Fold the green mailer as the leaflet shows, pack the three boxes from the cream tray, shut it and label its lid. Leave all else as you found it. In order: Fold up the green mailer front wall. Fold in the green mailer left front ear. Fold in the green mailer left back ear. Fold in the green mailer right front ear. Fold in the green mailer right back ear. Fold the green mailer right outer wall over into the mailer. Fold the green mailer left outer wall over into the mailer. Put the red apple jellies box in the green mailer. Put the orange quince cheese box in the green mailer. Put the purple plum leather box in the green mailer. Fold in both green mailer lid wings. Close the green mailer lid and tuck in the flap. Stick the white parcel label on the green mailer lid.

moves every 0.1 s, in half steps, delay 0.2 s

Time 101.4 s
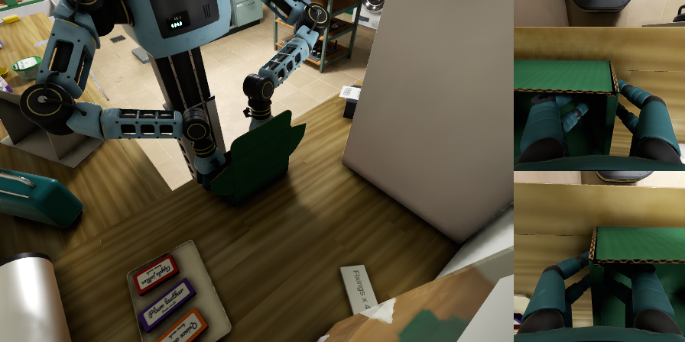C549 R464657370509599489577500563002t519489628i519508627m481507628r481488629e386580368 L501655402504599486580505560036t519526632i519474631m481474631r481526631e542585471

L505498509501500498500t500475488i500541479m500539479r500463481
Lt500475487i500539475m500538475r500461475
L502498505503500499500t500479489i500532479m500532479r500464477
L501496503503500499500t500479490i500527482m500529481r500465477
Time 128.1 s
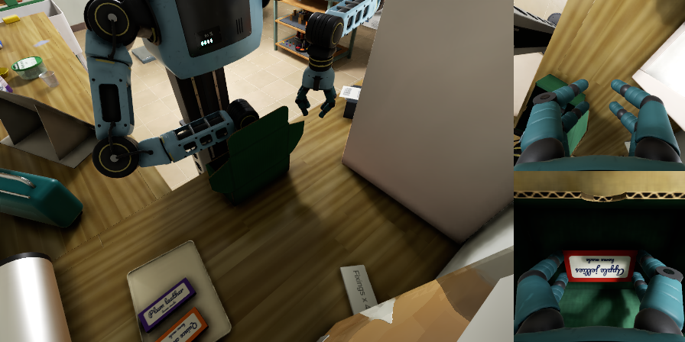C549 R488658381500600500578500562094t519446631i519556631m481556632r481445632e418602351 L539619407500600500596500472030t518523631i519477631m481477631r481523631e583563469

hold
Rt500504501i500492501m500494501r500505501
Rt500501500i500501500m500501500r500500499
Rt500498500i500502500m500502500r500498500
Rt500496500i500504500m500504500r500496500
Rt500496500i500504500m500504500
Rt500496500i500502500
Rt500497500m500501500r500498500
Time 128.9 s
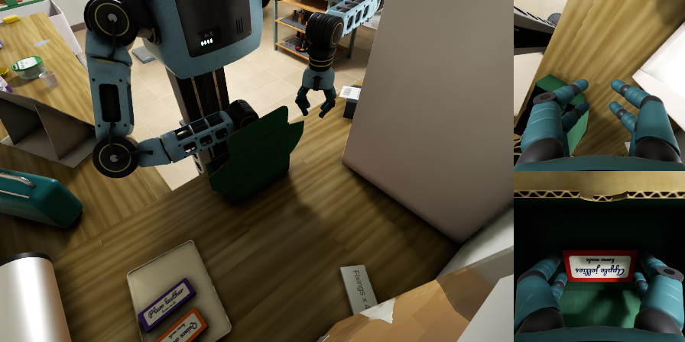C549 R488658381500600500578500562100t519443631i519559631m481559632r481443631e418602352 L539619407500600500596500472030t518523631i519477631m481477631r481523631e583563469

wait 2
Rr500499500
R497496501
R499490502
R499470502
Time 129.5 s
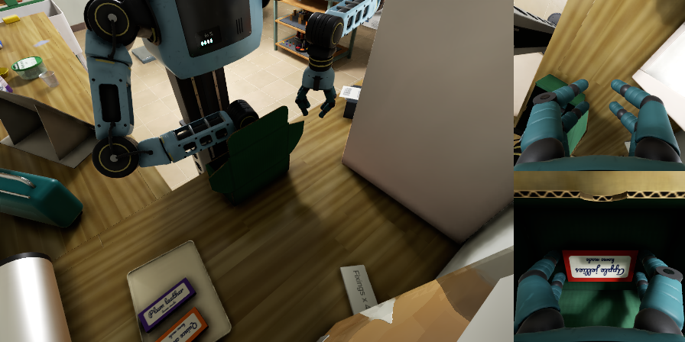C549 R488658381500600500578500562107t519439631i519561631m481562631r481439631e418602352 L539619407500600500596500472030t518523631i519477631m481477631r481523631e583563469

R499442502
R497412501
R496386498
R485390490
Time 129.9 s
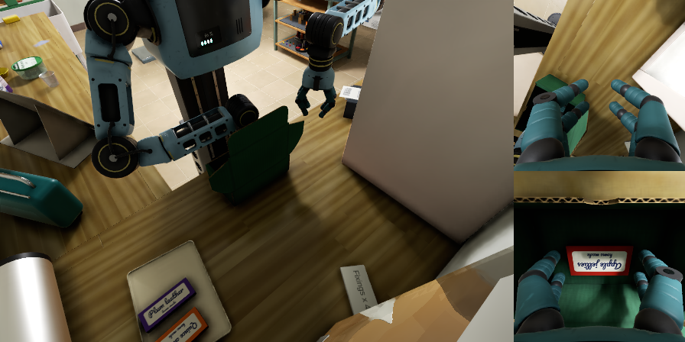C549 R488654382500600500578500562107t519439631i519561631m481562631r481438631e418602351 L539619407500600500596500472030t518523631i519477631m481477631r481523631e583563469

R467414474
R443448453
R419474433
R402488417
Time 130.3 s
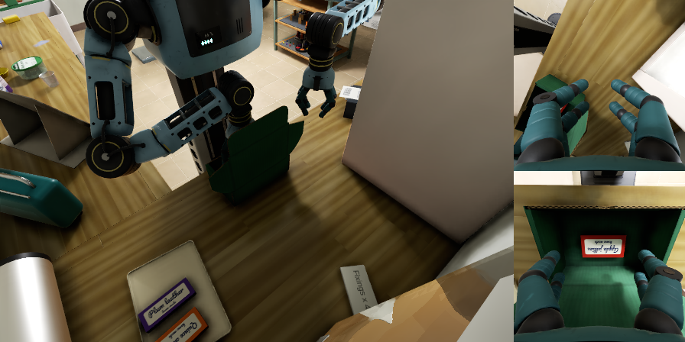C549 R487637380501600500578499562107t519439631i519561631m481562631r481438631e419598348 L539619407500600500596500472030t518523631i519477631m481477631r481523631e583563469

R394496410
R390500408
R390504408
R395504412t500497500i500503500m500503500r500498500
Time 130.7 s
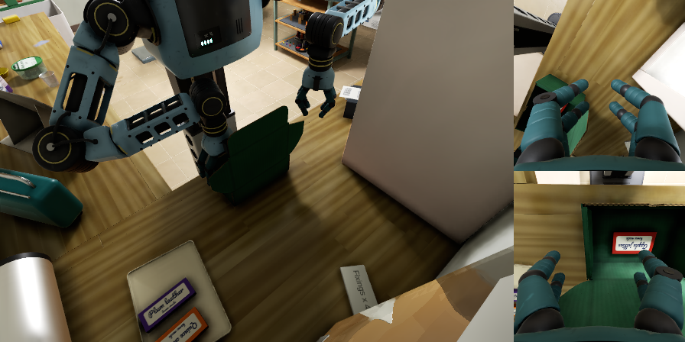C549 R473634368501600500578499562107t519439631i519561631m481562632r481438631e400589344 L539619407500600500596500472030t518523631i519477631m481477631r481523631e583563469

R403502420
R413498426t500496500i500505500m500505500r500495500
R419498433t500497500m500503500
R422498436t500496498i500505498m500504498r500495498
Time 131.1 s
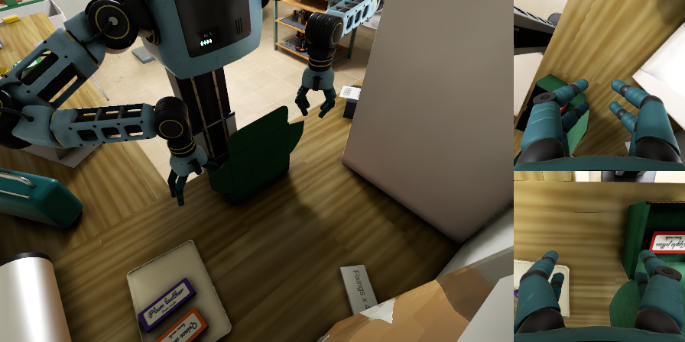C549 R454635352501600500578499562112t519436631i519564631m481564631r481437631e380569346 L539619407500600500596500472030t518523631i519477631m481477631r481523631e583563469

R426498438m500503498
R437500431
R457502415499498502500
R480504395t500499500
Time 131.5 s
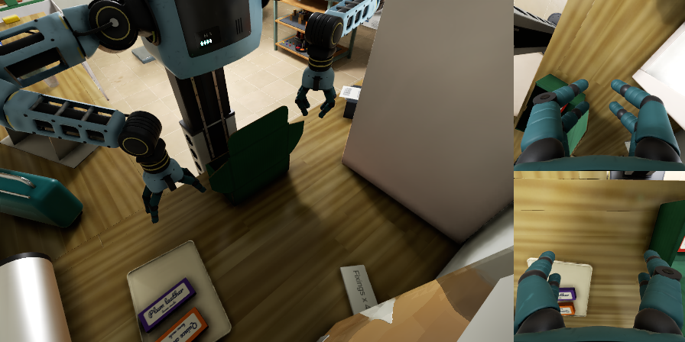C549 R443635342501600500578499562112t519432630i519568630m481568630r481432630e372551350 L539619407500600500596500472030t518523631i519477631m481477631r481523631e583563469

R499506379499496502500
R511510371498496499500
R520510366498496499500
R526510366498496499500e554582463
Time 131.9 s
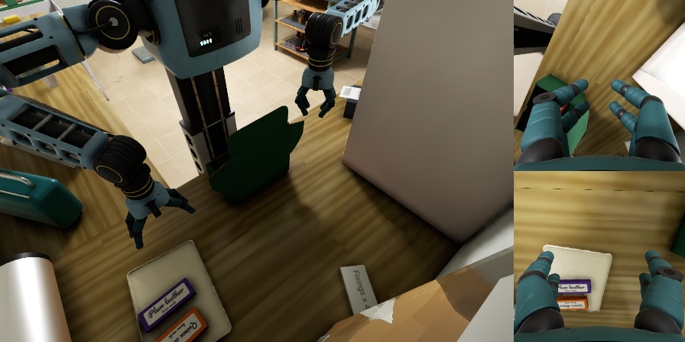C549 R438635324500600501577500563112t519430629i519570629m481569629r481431629e372550350 L539619407500600500596500472030t518523631i519477631m481477631r481523631e583563469

R533510366497496501500e570586459
R537512366497496501500
R541512366497496501500
R544512369
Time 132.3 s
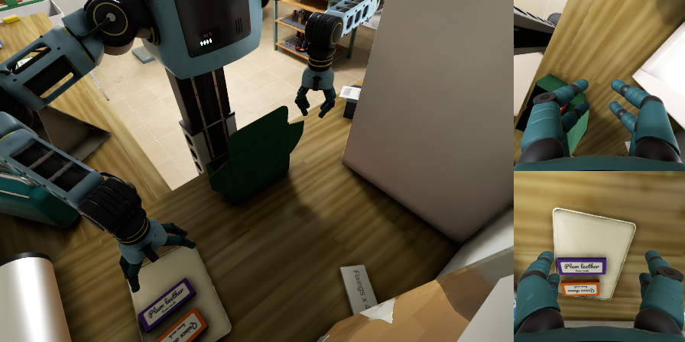C549 R441637304501600501576499565112t519430629i519570629m481569629r481431629e379563345 L539619407500600500596500472030t518523631i519477631m481477631r481523631e583563469

R547512368497496501500
R541508394
R528504436
hold
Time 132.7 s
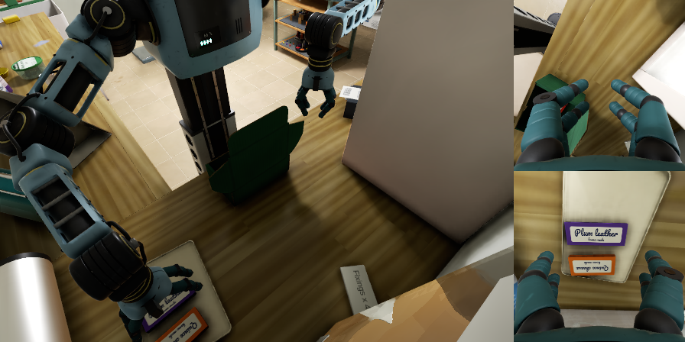C549 R448640279501600502575498567112t519430629i519570629m481569629r481431629e396574338 L539619407500600500596500472030t518523631i519477631m481477631r481523631e583563469

hold
hold
hold
hold
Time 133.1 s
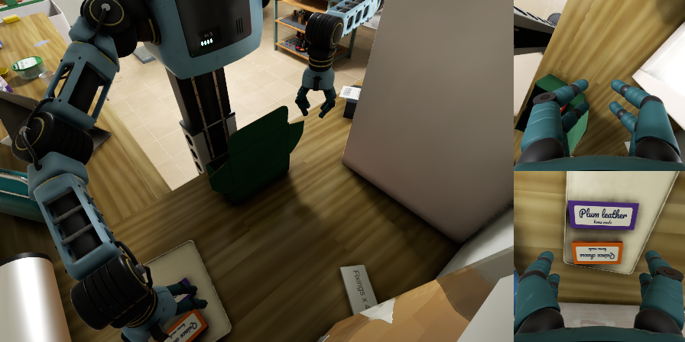C549 R451640273500600501574499567112t519430629i519570629m481569629r481431629e406576335 L539619407500600500596500472030t518523631i519477631m481477631r481523631e583563469

hold
hold
hold
R500496504
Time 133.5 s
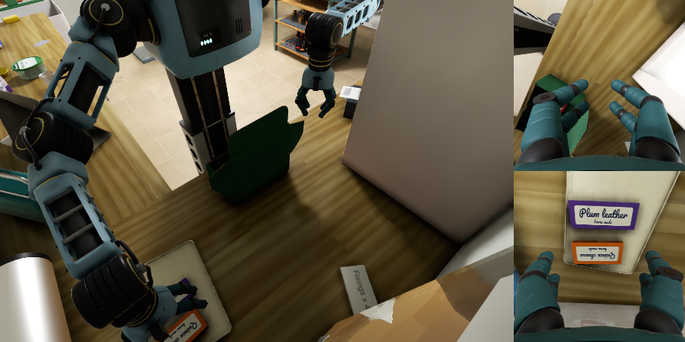C549 R451640273500600500574500567112t519430629i519570629m481569629r481431629e406576335 L539619407500600500596500472030t518523631i519477631m481477631r481523631e583563469

hold
hold
R500498504
hold
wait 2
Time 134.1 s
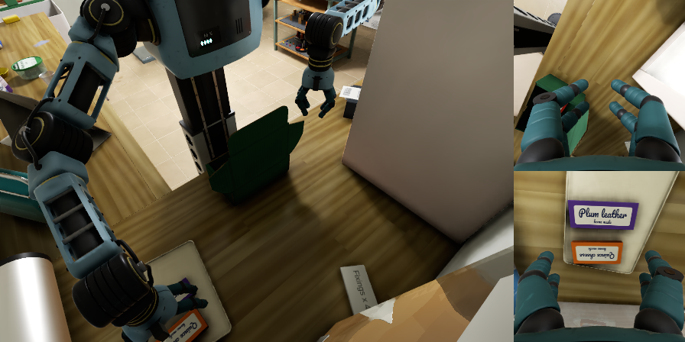C549 R451640273500600500574500567112t519430629i519570629m481569629r481431629e406576335 L539619407500600500596500472030t518523631i519477631m481477631r481523631e583563469

R500532496
R502562490
R503580488500502500500
R501576492
R499564497
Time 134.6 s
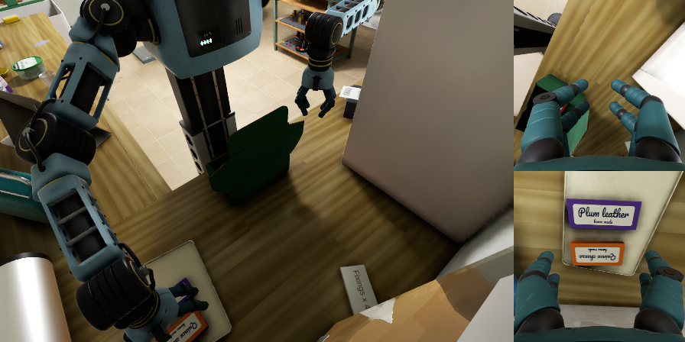C549 R451644273500600500574500567112t519430629i519570629m481569629r481431629e408577335 L539619407500600500596500472030t518523631i519477631m481477631r481523631e583563469

R499552502
R498532504
hold
R499504502
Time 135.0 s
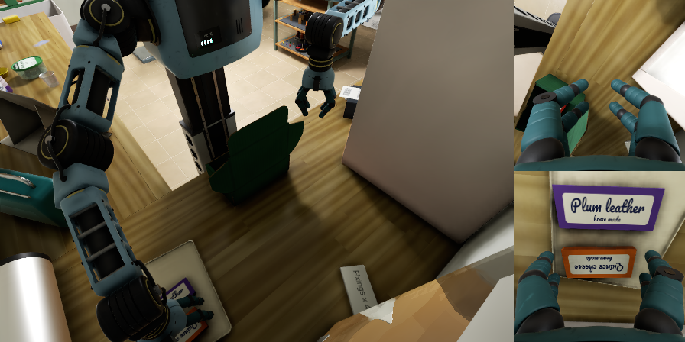C549 R451656271500600501575500566112t519430629i519570629m481569629r481431629e414581335 L539619407500600500596500472030t518523631i519477631m481477631r481523631e583563469

hold
hold
hold
Rt500505502i500496502m500494502r500504502
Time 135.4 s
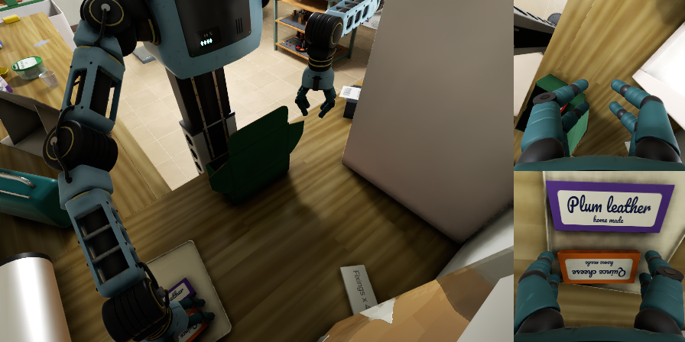C549 R451658271500600500575500566112t519430629i519570629m481569629r481431629e415581336 L539619407500600500596500472030t518523631i519477631m481477631r481523631e583563469

hold
Ri500496502
Rt500506501i500496501m500494501r500506501
Rt500505500i500494500m500495500
Rt500505500m500496500r500505500
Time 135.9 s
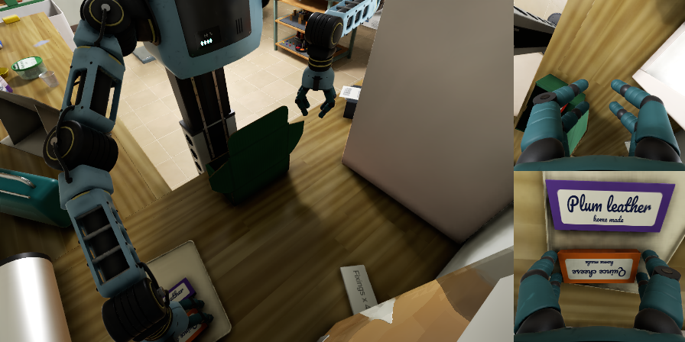C549 R451658271500600500575500566112t519434631i519567630m481565631r481434631e415581336 L539619407500600500596500472030t518523631i519477631m481477631r481523631e583563469

Rt500498500i500497500m500501500r500499500
Rt500503501i500495502m500494502r500505502
Rt500508502i500490503m500488503r500511503
Rt500510502i500488503m500486503r500514503
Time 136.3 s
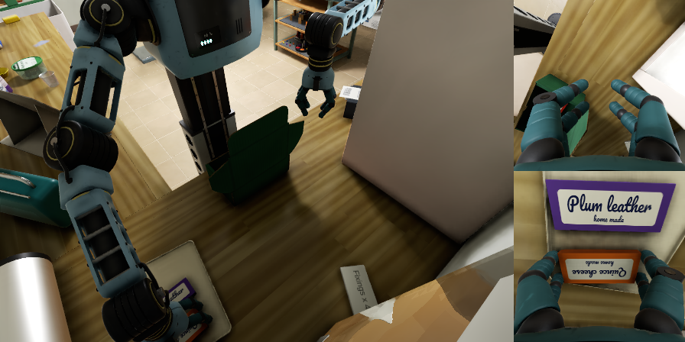C549 R451658271500600500575500566109t519437631i519563630m481563631r481437631e415581336 L539619407500600500596500472030t518523631i519477631m481477631r481523631e583563469

Ri500488503
hold
Ri500487504r500512503
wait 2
R500472504
R501448509
R497430524
R489430547500502500500
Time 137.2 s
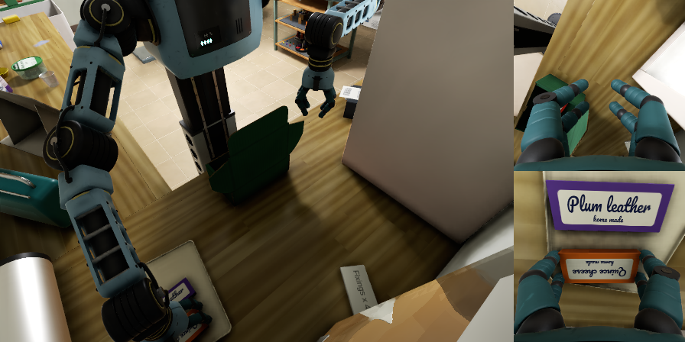C549 R452657271500600500575500566106t519440631i519562632m481561631r481439632e415581336 L539619407500600500596500472030t518523631i519477631m481477631r481523631e583563469

R479434578500504500500
R469440604500506500500
R463448623500506500500
R462454631503506499500
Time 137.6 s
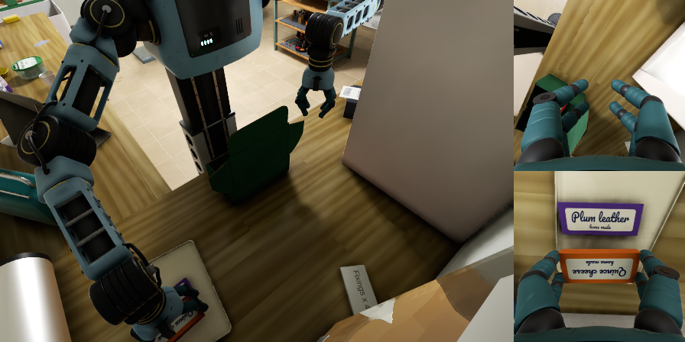C549 R450647277500600499575500566106t519440631i519562632m481561631r481439632e403578337 L539619407500600500596500472030t518523631i519477631m481477631r481523631e583563469

R461464638
R465470639504504500500
R466478642
R468484642
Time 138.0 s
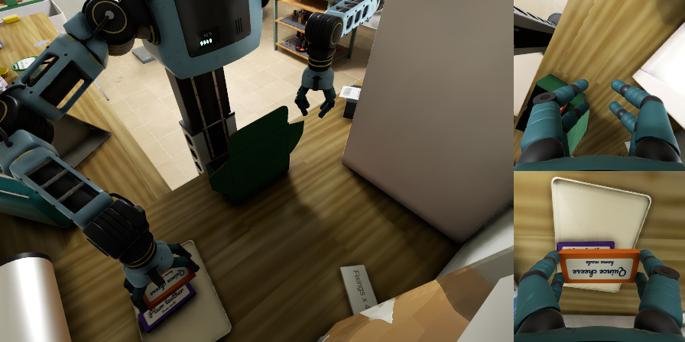C549 R445640293500600498577501563106t519440631i519562632m481561631r481439632e384569343 L539619407500600500596500472030t518523631i519477631m481477631r481523631e583563469

R468488642
R474490643
R489492638
R512494630
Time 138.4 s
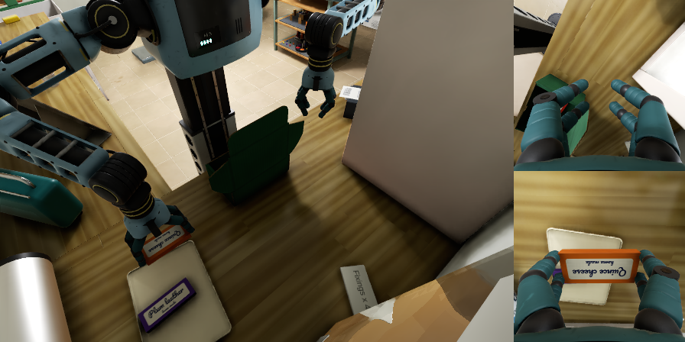C549 R440636318500600499578501562106t519440631i519562632m481561631r481439632e374555349 L539619407500600501596500472030t518523631i519477631m481477631r481523631e583563469

R545496618
R576496606
R596498597
R605498592
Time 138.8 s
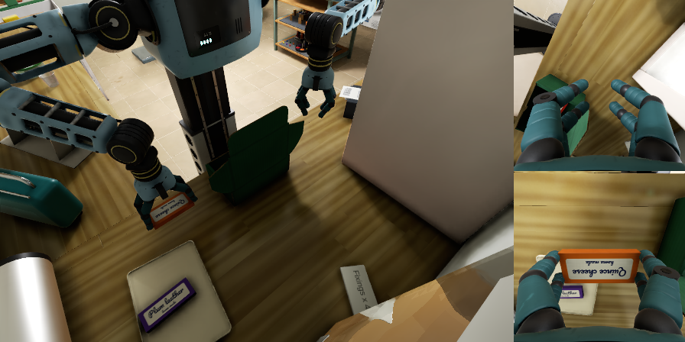C549 R439635337500600499578501562106t519440631i519562632m481561631r481439632e371549351 L539619407500600500596500472030t518523631i519477631m481477631r481523631e583563469

R607498593e595648474
R606496595
R605496597
R605496597
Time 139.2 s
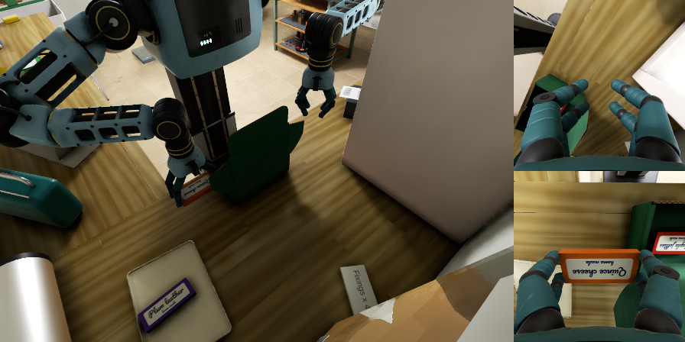C549 R454635353500600500578500562106t519440631i519562632m481561631r481439632e381571346 L539619407500600500596500472030t518523631i519477631m481477631r481523631e583563469

R602498593
R599502590
R591510580
R578518568
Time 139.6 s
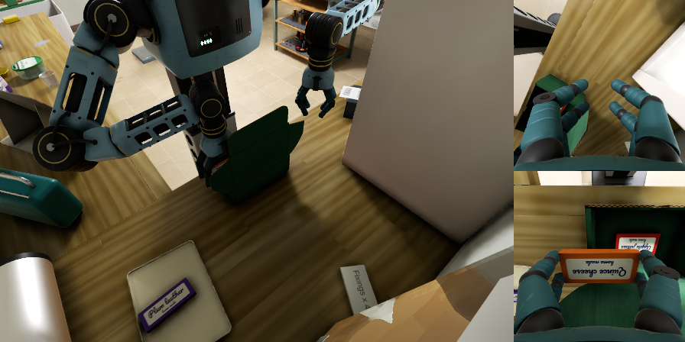C549 R472635367500600500578500562106t519440631i519562632m481561631r481439632e402591345 L539619407500600500596500472030t518523631i519477631m481477631r481523631e583563469

R552516547
R526510526
hold
Rt500508502i500488503
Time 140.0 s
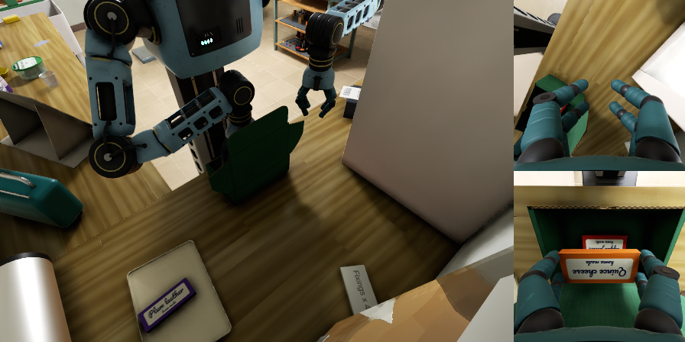C549 R487637381499600500578501562106t519440631i519562632m481561631r481439632e420600350 L539619407500600500596500472030t518523631i519477631m481477631r481523631e583563469

hold
hold
hold
hold
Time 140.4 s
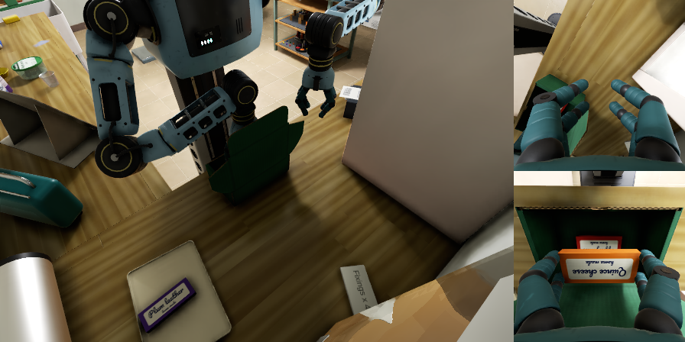C549 R489638382500600500578500562106t519440631i519562632m481561631r481439632e421601350 L539619407500600500596500472030t518523631i519477631m481477631r481523631e583563469

R496500500
hold
R496500498
hold
hold
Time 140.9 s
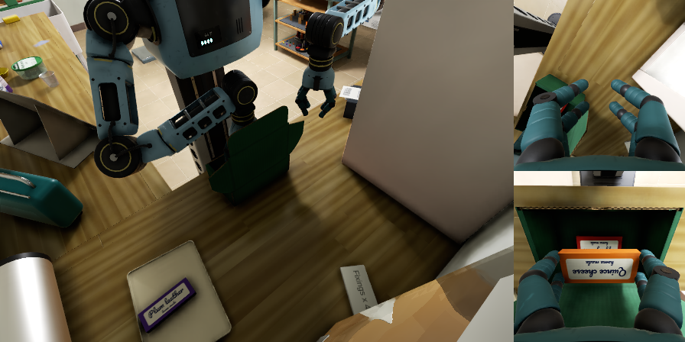C549 R488638382500600500578500562106t519440631i519562632m481561631r481439632e421601350 L539619407500600500596500472030t518523631i519477631m481477631r481523631e583563469

hold
R497528501
R497554501
R497572501
R497572501
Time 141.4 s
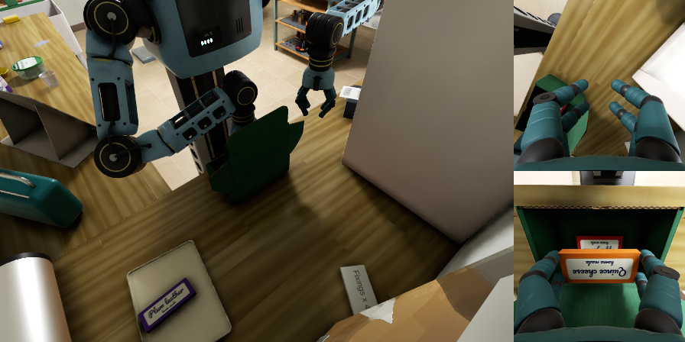C549 R489639381500600500578500562106t519440631i519562632m481561631r481439632e421601350 L539619407500600500596500472030t518523631i519477631m481477631r481523631e583563469

R497562501
R497550501
R497530501
R497516503
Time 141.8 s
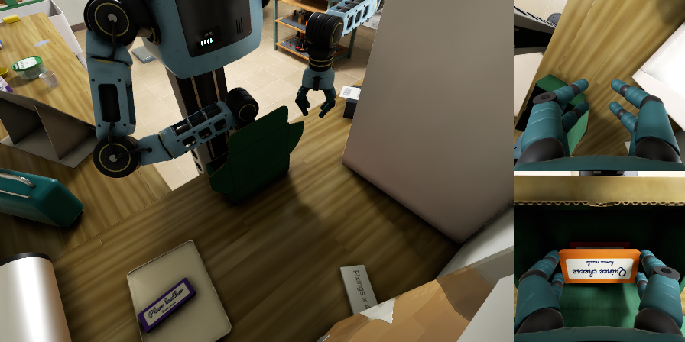C549 R488649381500600500578500562106t519440631i519562632m481561631r481439632e418602352 L539619407500600500596500472030t518523631i519477631m481477631r481523631e583563469

hold
hold
hold
Rt500504502i500494502m500494502r500506502
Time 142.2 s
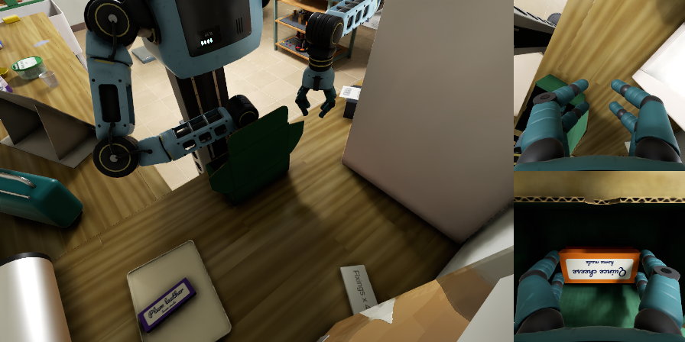C549 R488654382500600500578500562106t519440631i519562632m481561631r481439632e417603353 L539619407500600500596500472030t518523631i519477631m481477631r481523631e583563469

Rt500501500i500501500m500501500r500501500
Rt500498500i500502500m500502500r500498500
Rt500496500i500504499m500504500r500496500
Rt500496500r500496500
Rt500496499
Rm500501499r500499499
Rr500499499
hold
Rm500501500
R500496500
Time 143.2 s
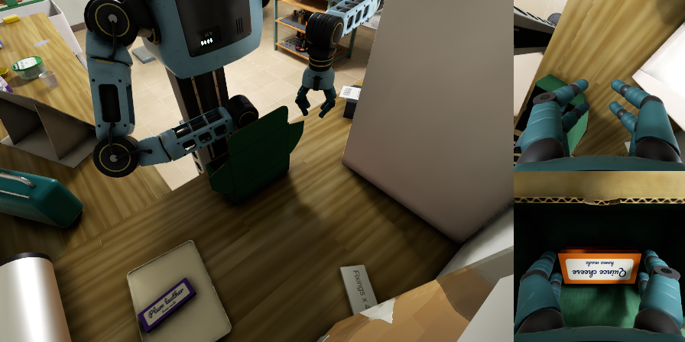C549 R488655382500600500578500562112t519433630i519566631m481566630r481434631e417603353 L539619407500600500596500472030t518523631i519477631m481477631r481523631e583563469

R500488500
R497468501
R497442501
R496414500i500501500e516484481
R494394498
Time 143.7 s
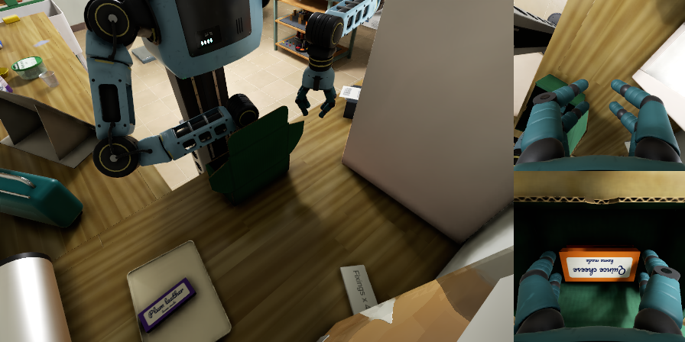C549 R488654381500600500578500562112t519433630i519566631m481567630r481433630e418603353 L539619407500600500596500472030t518523631i519477631m481477631r481523631e583563469

R479402483
R451434461
R424468437
R403488420
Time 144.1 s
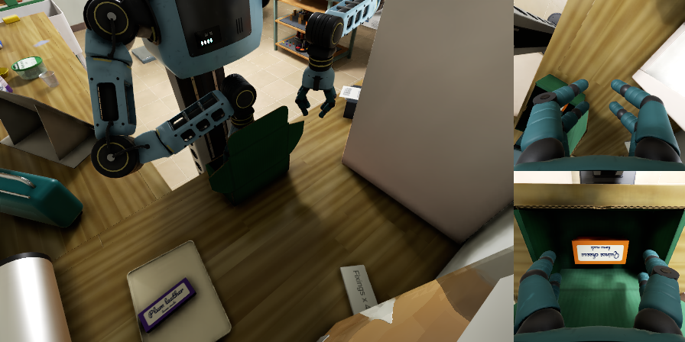C549 R488638381501600500578499562112t519433630i519568631m481567630r481433630e420600349 L539619407500600500596500472030t518523631i519477631m481477631r481523631e583563469

R394496410
R390500408
R392502409t500499499i500501499m500501499r500499499
R395504412
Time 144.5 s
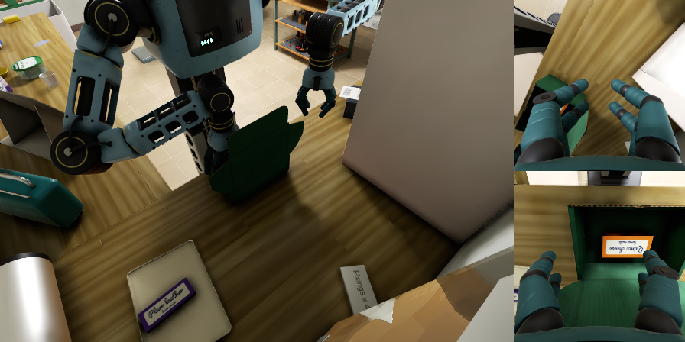C549 R474634369501600501578499562112t519433630i519568631m481567630r481433630e402591345 L539619407500600500596500472030t518523631i519477631m481477631r481523631e583563469

R402502417t500497498i500503498m500503498r500496498
R408500424t500497499
R415498429t500495497i500505497m500505497r500495497
R419498433t500496498m500504498r500496498
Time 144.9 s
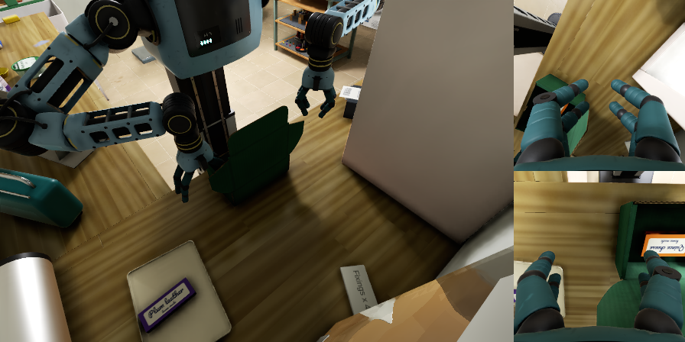C549 R457635355501600501578499562112t519431629i519569630m481568630r481432629e381572346 L539619407500600500596500472030t518523631i519477631m481477631r481523631e583563469

R424500432t500496497i500504497m500505497r500496497
R432500427i500503498m500503498
R447502414t500499499r500498499
R465506395
